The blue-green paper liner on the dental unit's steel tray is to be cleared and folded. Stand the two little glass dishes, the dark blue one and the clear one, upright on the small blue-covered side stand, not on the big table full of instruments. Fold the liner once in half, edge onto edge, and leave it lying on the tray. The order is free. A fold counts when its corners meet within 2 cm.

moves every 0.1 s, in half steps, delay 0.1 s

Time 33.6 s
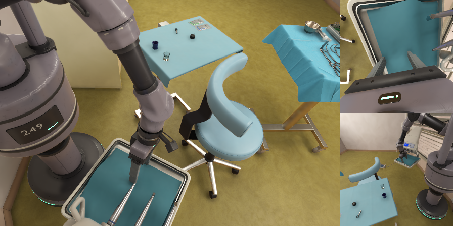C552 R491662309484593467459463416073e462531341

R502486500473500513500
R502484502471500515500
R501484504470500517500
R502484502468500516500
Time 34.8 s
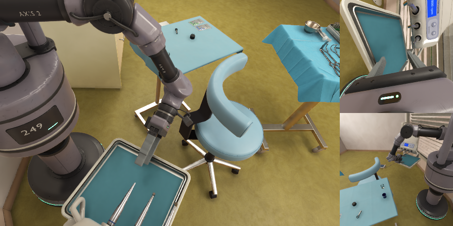C552 R493653312460542418482409463073e473560365

R503492507468500516500
R501494506471500515500
R495498507482498509500
R489500506
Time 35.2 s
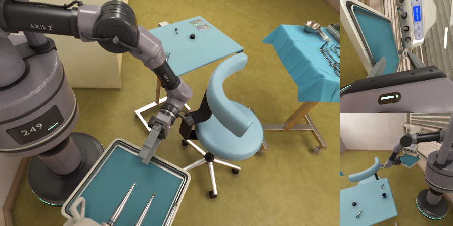C552 R493651314457521412491402481073e473574369

R487500506
R484502507
R484502507
R484500507
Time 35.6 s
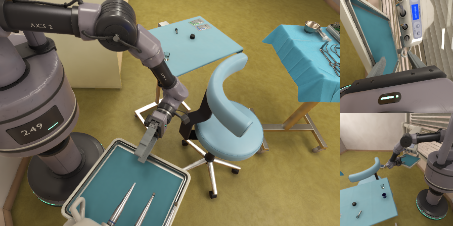C552 R489652315458521412491402481073e473572370

R484500509500502500500
R484500507
hold
R498500502
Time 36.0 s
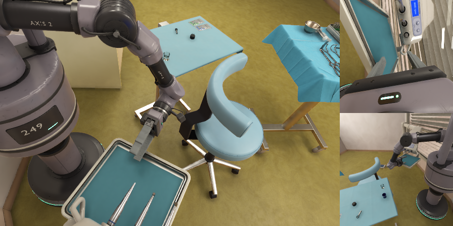C552 R486651317458521412491402482073e473570371

hold
hold
R505504495513500494496
R512506490527500487492
R513508488534500484500
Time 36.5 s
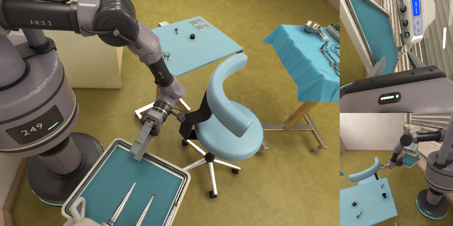C552 R487652316458528414488404475073e473564369

R514508489534500482488
R512508490534500482500
R512510492534500484497
R511510494534500484500
